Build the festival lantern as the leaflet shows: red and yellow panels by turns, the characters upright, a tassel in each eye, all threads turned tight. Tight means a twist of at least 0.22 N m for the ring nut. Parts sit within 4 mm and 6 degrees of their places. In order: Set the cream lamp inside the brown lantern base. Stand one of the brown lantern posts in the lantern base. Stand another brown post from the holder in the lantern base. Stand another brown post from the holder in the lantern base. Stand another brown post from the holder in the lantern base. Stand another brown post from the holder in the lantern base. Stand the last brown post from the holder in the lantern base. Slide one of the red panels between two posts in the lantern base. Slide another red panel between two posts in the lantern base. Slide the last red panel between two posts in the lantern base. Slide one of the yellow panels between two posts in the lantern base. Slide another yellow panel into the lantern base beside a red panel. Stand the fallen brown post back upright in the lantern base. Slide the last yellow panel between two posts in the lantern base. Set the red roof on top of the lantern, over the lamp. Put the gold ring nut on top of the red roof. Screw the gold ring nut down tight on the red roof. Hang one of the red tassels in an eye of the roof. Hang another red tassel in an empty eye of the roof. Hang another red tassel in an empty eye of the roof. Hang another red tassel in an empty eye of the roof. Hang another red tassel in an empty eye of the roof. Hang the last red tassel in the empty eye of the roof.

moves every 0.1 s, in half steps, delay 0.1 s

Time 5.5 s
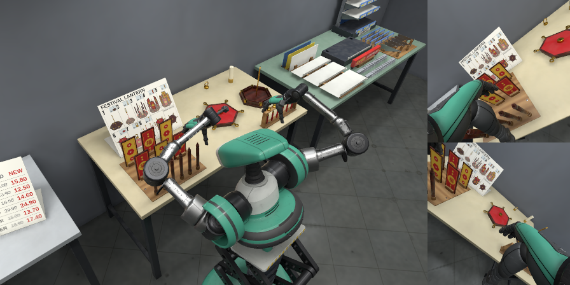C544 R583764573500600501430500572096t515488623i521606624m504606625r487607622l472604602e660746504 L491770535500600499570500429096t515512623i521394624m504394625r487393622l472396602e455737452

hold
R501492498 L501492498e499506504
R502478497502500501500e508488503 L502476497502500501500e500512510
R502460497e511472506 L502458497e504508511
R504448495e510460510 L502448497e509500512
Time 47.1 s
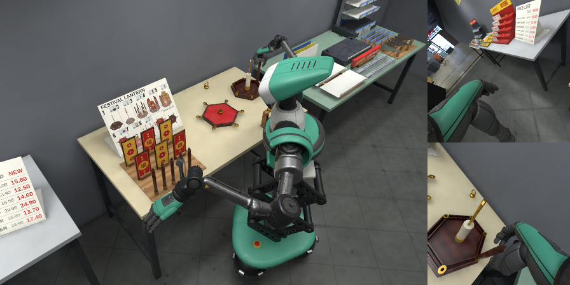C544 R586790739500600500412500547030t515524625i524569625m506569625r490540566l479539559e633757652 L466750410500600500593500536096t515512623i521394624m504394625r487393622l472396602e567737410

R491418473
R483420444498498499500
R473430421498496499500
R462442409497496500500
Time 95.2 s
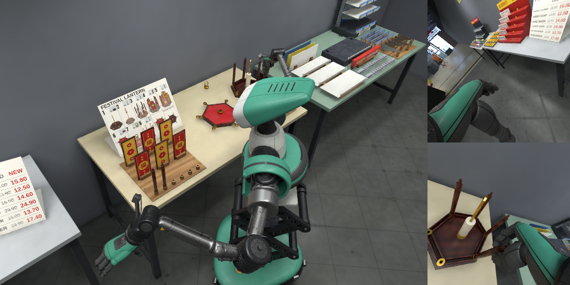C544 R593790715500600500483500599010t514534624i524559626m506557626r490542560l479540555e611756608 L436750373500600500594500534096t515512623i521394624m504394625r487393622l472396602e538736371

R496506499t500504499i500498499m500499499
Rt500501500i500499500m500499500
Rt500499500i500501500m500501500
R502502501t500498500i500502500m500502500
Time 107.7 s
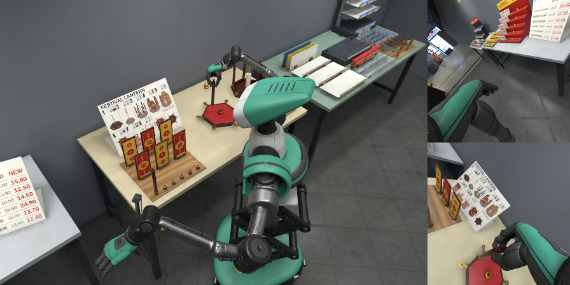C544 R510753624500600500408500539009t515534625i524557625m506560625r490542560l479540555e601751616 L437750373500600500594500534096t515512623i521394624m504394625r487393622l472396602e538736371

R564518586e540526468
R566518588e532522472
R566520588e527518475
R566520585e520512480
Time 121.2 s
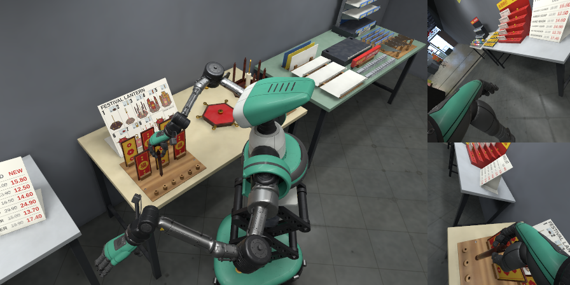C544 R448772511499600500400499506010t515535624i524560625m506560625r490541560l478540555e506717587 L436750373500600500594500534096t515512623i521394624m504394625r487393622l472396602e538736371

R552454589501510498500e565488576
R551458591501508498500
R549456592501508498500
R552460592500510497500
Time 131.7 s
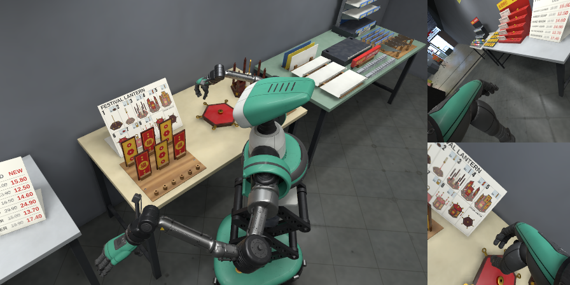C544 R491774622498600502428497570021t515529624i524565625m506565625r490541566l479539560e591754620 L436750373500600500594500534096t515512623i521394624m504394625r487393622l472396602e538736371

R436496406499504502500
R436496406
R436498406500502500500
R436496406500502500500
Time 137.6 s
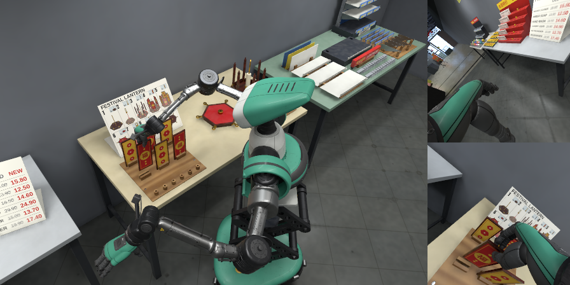C544 R425778534495600505433493574002t515537624i524554625m506554625r490542556l478541551e501719577 L436750372500600500594500534096t515512623i521394624m504394625r487393622l472396602e538736371

R557488593501494498500e559486593
R559494590501494498500e565496589
R559496590500496500500
R560498588500496500500
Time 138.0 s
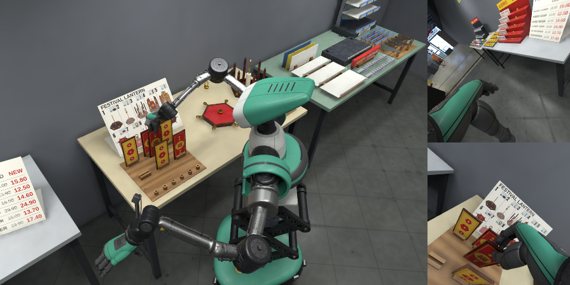C544 R435775551495600505430493572002t515537624i524554625m506554625r490543555l478542551e514716597 L436750373500600500594500534096t515512623i521394624m504394625r487393622l472396602e538736371

R560496588501496498500
R560496588501496498500
R560498588500494500500e596526563
R559498587500494500500
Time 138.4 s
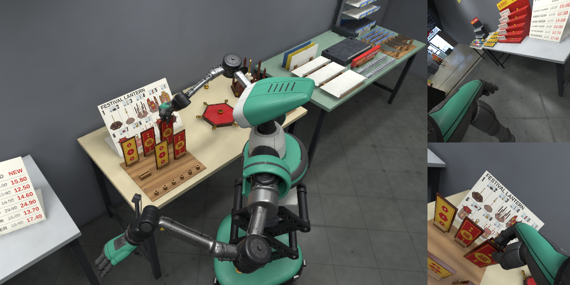C544 R450775572494600505428492569002t515537624i524554625m506554625r490543555l478542551e532720613 L436750373500600500594500534096t515512623i521394624m504394625r487393622l472396602e538736371

R559496587500496500500
R558498589502496501500
R558498589502496501500
R556498590500494500500
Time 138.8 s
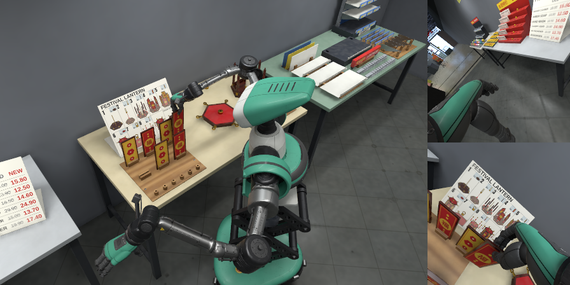C544 R462774591493600505426491566002t515537624i524554625m506554625r490543555l478542551e554729624 L436750373500600500594500534096t515512623i521394624m504394625r487393622l472396602e538736371

R556496590500494500500
R556496590502496501500e595568493
R555496589502496501500e590566487
R553498590502496501500e576564478
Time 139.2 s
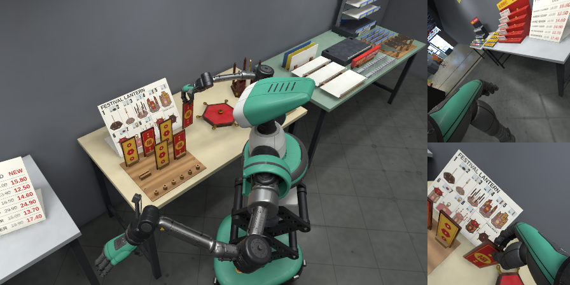C544 R475774610493600505423491563002t515537624i524554625m506554625r490543555l478542551e576743625 L436750373500600500594500534096t515512623i521394624m504394625r487393622l472396602e538736371

R555498592502496501500e569558473
R555496592502494501500e561548471
R555498592e552540472
R555496592502496501500e544532473
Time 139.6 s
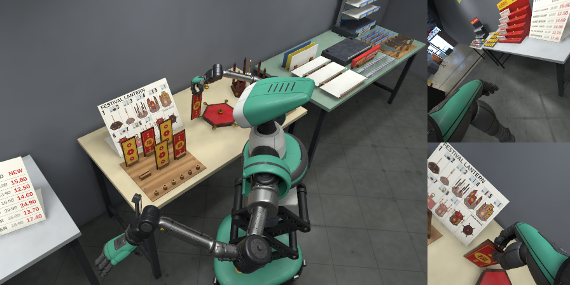C544 R487773630492600505421490561002t515537624i524554625m506554625r490543555l478542551e591756619 L436750373500600500594500534096t515512623i521394624m504394625r487393622l472396602e538736371

R555496589502496501500e537528476
R546496577502496501500e526516483
R536498561503496500500e514512488
R521498535
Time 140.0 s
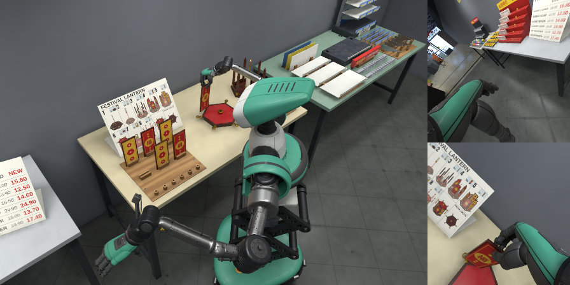C544 R498773648491599506419489558002t515537624i524554625m506554625r490543555l478542551e599762614 L437750373500600500594500534096t515512623i521394624m504394625r487393622l472396602e538736371

R507498511500500500500i499496499m500494496r500501500
hold
R498500499
B500500499
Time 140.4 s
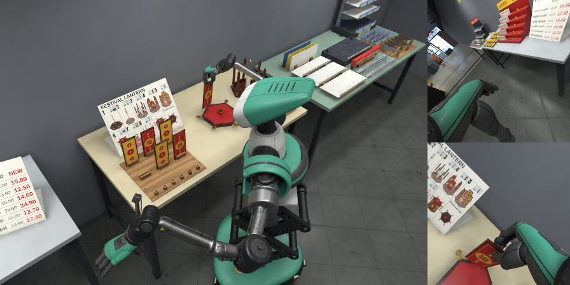C544 R501773652491599506419489557002t516537624i524555625m507553624r490543556l478542551e600762614 L436750373500600500594500534096t515512623i521394624m504394625r487393622l472396602e538736371

B503500490
B509499474
B515498456
B519498444
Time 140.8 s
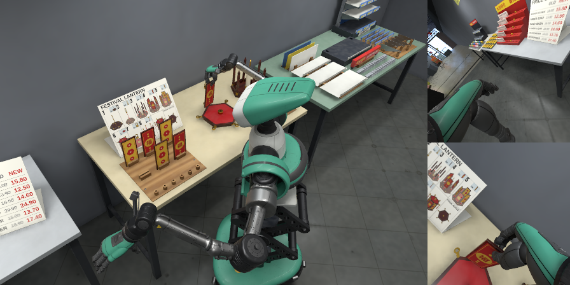C544 R506772655491599506421489560002t516537624i524555625m507553624r490543556l478542551e602762613 L432749377499600500595501531096t515512623i521394624m504394625r487393622l472396602e532736373

B521498437
B521497437
B519497443
B514498456
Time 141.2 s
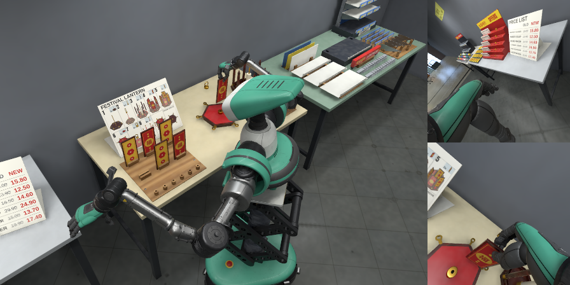C544 R525773667493599508433489573002t516537624i524555625m507553624r490543556l478542551e614762609 L404750407500600500599500514096t515512623i521394624m504394625r487393622l472396602e503736384

B508500473
hold
hold
hold
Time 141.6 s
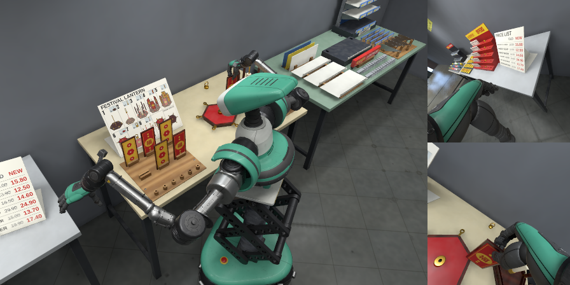C544 R537773672493599508439490579002t516537624i524555625m507553624r490543556l478542551e620762605 L393750424500600500600500505096t515512623i521394624m504394625r487393622l472396602e489736392

hold
hold
hold
hold
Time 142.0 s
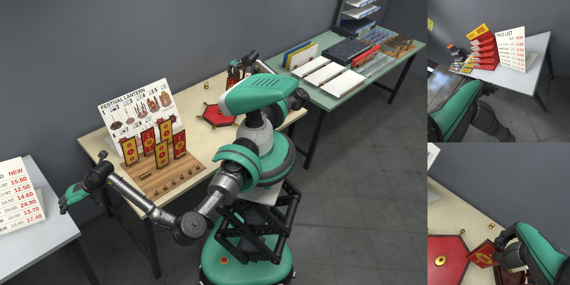C544 R537773671493599508439489579002t516537624i524555625m507553624r490543556l478542551e620762605 L393750423500600500600500505096t515512623i521394624m504394625r487393622l472396602e490736392

hold
R533502510
R565504524500498500500
R592506535502496501500e521526463
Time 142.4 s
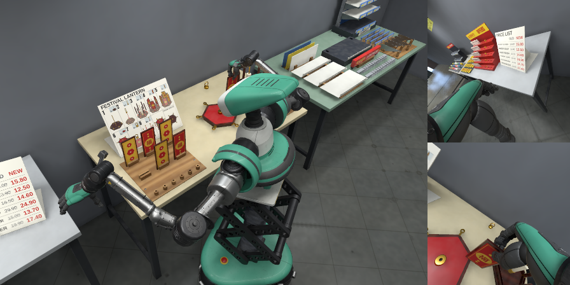C544 R539773672493599508439489579002t516537624i524555625m507553624r490543556l478542551e620763605 L393750422500600500600500505096t515512623i521394624m504394625r487393622l472396602e490736392

R603506538502494501500e518526464
R609508540e515520468
R606508543500496500500e510512477
R603508550501496498500e505504491
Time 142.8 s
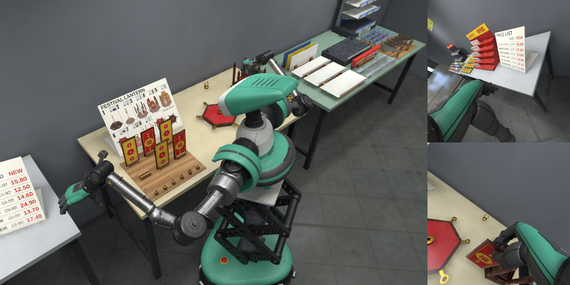C544 R560775679492599508437489577002t516537624i524555625m507553624r490543556l478542551e624768597 L393750423500600500600500505096t515512623i521394624m504394625r487393622l472396602e490736392

R599508558503496500500e499496504
R593508566503496500500e494488518
R582508570e488480529
R550512565501498498500e483478535
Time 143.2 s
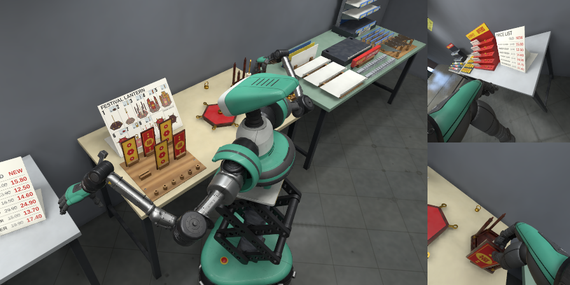C544 R581777691492599509434488574002t516537624i524555625m507553624r490543556l478542551e624767598 L393750423500600500600500505096t515512623i521394624m504394625r487393622l472396602e490736392

R516512554501498498500
R496510535
R491504518i499495498m499495498
R495502506
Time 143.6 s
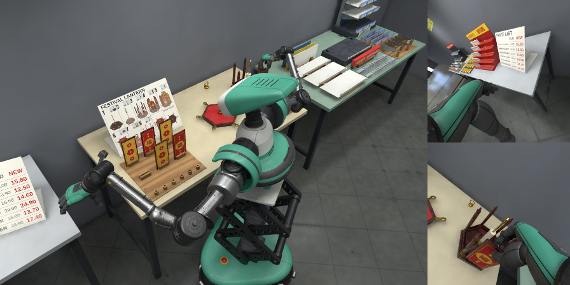C544 R587779702492599508433488573002t516537624i524555625m507553624r490543556l478542551e621763604 L393750423500600500600500505096t515512623i521394624m504394625r487393622l472396602e490736392

hold
hold
hold
hold
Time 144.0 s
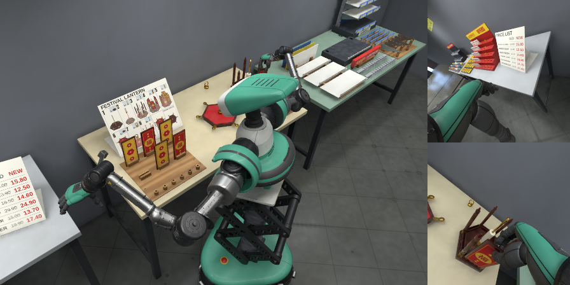C544 R587780703492599509433488573002t516537624i524554625m506554625r490543556l478542551e620763605 L393750423500600500600500505096t515512623i521394624m504394625r487393622l472396602e490736392

R506504499499492504500
R509508502498486506500
R503508505
R493506509
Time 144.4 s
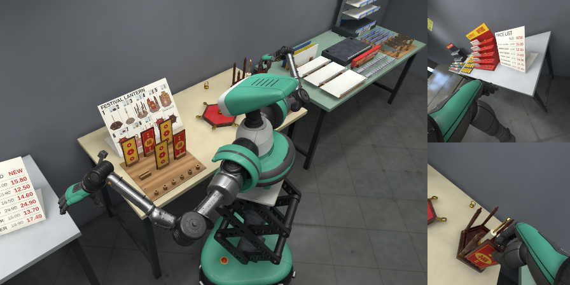C544 R588781703489599508430487570002t516537624i524554625m506554625r490543556l478542551e620763605 L393750423500600500600500505096t515512623i521394624m504394625r487393622l472396602e490736392

R490506510
R491506508
R496506505
R499508502
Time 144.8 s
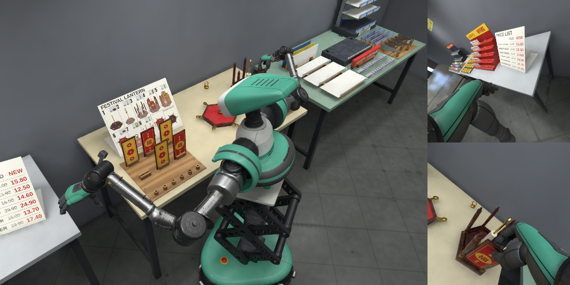C544 R586782704489599507429487569002t516537624i524554625m506554625r490543556l478542551e618762607 L393750423500600500600500505096t515512623i521394624m504394625r487393622l472396602e490736392

R500508500
R498508499
hold
hold
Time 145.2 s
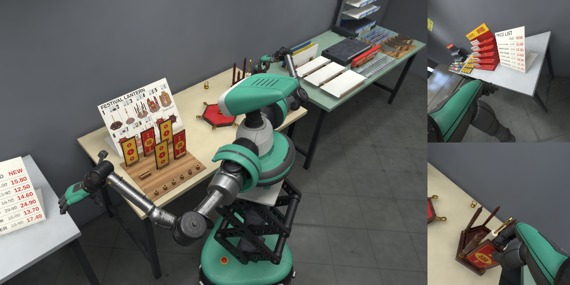C544 R586784705489599507429487569002t516537624i524554625m506554625r490543556l478542551e618762607 L393750423500600500600500505096t515512623i521394624m504394625r487393622l472396602e490736392

hold
R500502500
R496506499500500497500
R490506503498500493500
R488506506497500490500
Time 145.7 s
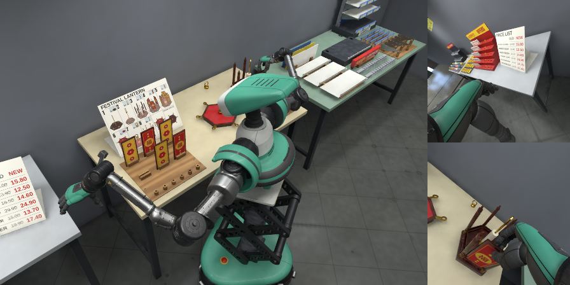C544 R585785705490599507429488569002t516537624i524554625m506554625r490543556l478542551e619763607 L393750423500600500600500505096t515512623i521394624m504394625r487393622l472396602e490736392

R487506507497500490500
R488504509496500492500
R493500505497500495500
R497500500
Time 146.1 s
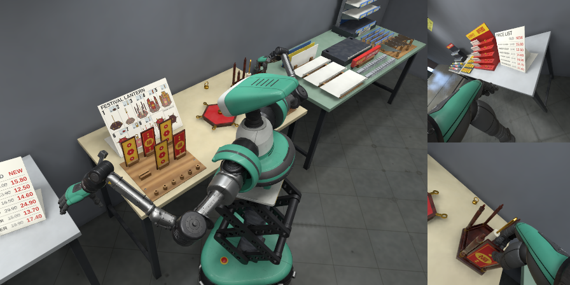C544 R583786706496600505428494569002t516537624i524554625m506554625r490543556l478542551e617760609 L393750423500600500600500505096t515512623i521394624m504394625r487393622l472396602e490736392

hold
hold
R500504500
R499510502
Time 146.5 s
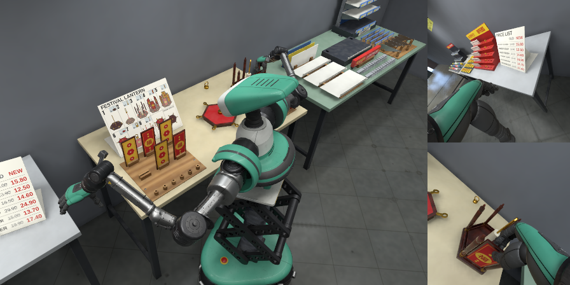C544 R583786706497600504428495569002t516537624i524554625m506554625r490543556l478542551e617759609 L393750423500600500600500505096t515512623i521394624m504394625r487393622l472396602e490736392

R499510502
R500506500t500508497i499497499m500496498
Rt500503499i500499499m500499499
Rt500499500i500501500m500501500
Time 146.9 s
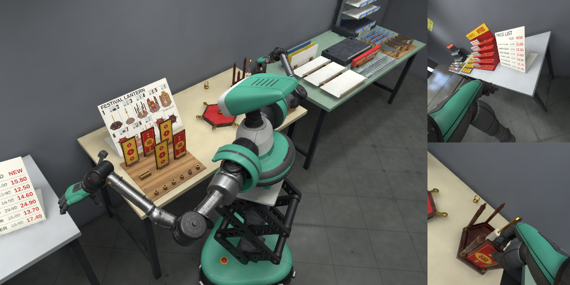C544 R582788706497600504428495569002t516537624i524555625m506554625r490543556l478542551e617760609 L393750423500600500600500505096t515512623i521394624m504394625r487393622l472396602e490736392

Rt500499500i500501500m500501500
Rt500498500i500502500m500502500
Rt500498500i500503500m500502500
Rt500495500i500506500m500507500r500499501l500499501
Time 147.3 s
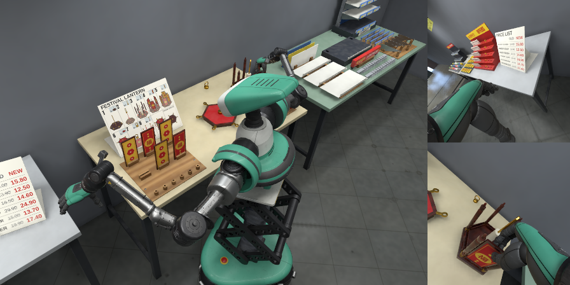C544 R583788706497600504428495569006t516535624i524557625m507556625r490543556l478542551e617760609 L393750423500600500600500505096t515512623i521394624m504394625r487393622l472396602e490736392

Rt500494500i500507500m500508500r500499502
Rr500498506l500499504
Rr500499504
Rr500497504l501499506
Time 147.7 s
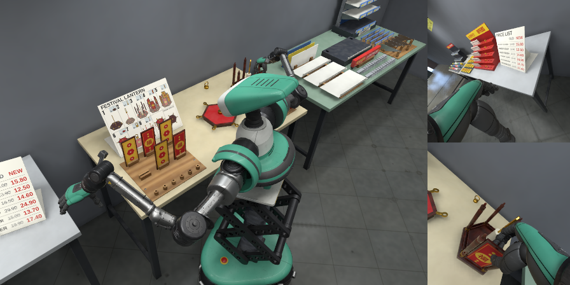C544 R583788706497600504428495569020t515529624i524564625m507564625r490541560l478540553e617760609 L393750423500600500600500505096t515512623i521394624m504394625r487393622l472396602e490736392

Rr500499505l501500503
Rl500500503
Rr500501503l500500502
R500494500
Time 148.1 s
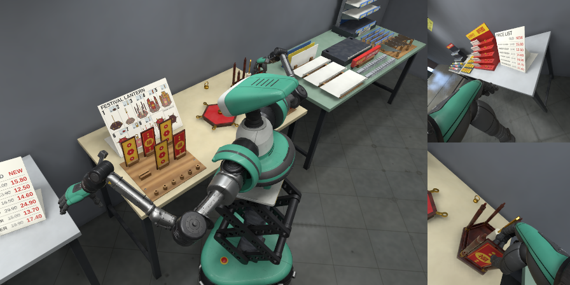C544 R583788706497600504428495569020t516529624i524564625m507564625r490540565l478540558e617760609 L393750423500600500600500505096t515512623i521394624m504394625r487393622l472396602e490736392

R498468496
R493440489l501499501e498490506
R469438465e507500495
R444452438e516516480
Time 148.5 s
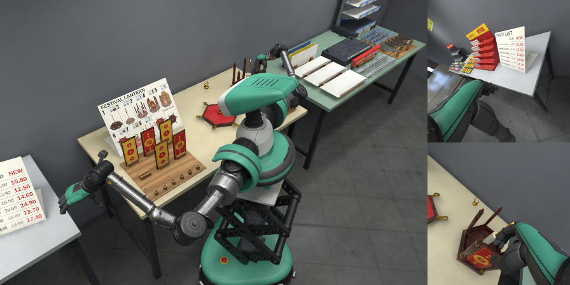C544 R581780705497600504428495570020t516529624i524564625m507564625r490540566l479539560e617759610 L393750423500600500600500505096t515512623i521394624m504394625r487393622l472396602e490736392

R431470423
R425478421
R421488423497502500500
R417492424e507510488
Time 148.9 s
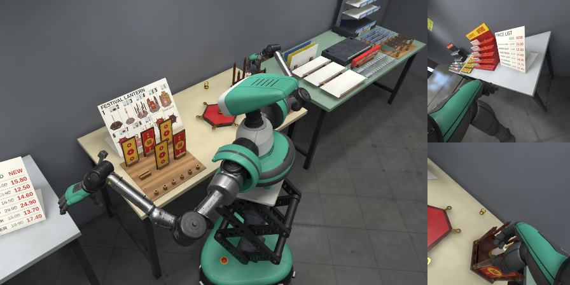C544 R566774689498600505429495570020t516529624i524564625m507564625r490540566l479539560e621762605 L393750423500600500600500505096t515512623i521394624m504394625r487393622l472396602e490736392

R417496424e499512494
R416496426
R417498424
R419498426499500502500e493494509
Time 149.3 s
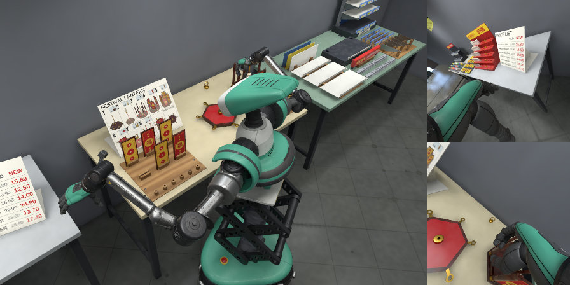C544 R551773676498600505429495571020t516529624i524564625m507564625r490540566l479539560e622763603 L393750423500600500600500505096t515512623i521394624m504394625r487393622l472396602e490736392

R417500427499502502500e488492516
R417498427e485484522
R419500426e482478526
R419500426497500500500e474476533
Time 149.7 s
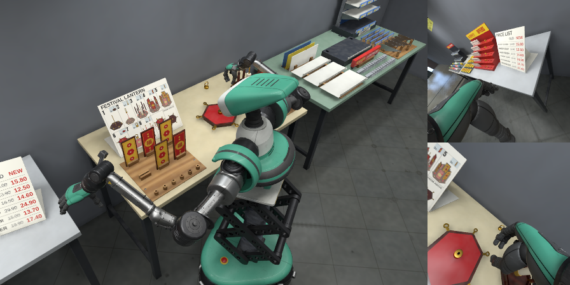C544 R531773659497600505430495571020t516529624i524564625m507564625r490540566l479539560e620761606 L393750423500600500600500505096t515512623i521394624m504394625r487393622l472396602e490736392

R419498428e463470540
R419498428e459466542
R420498427500502500500
R420498427
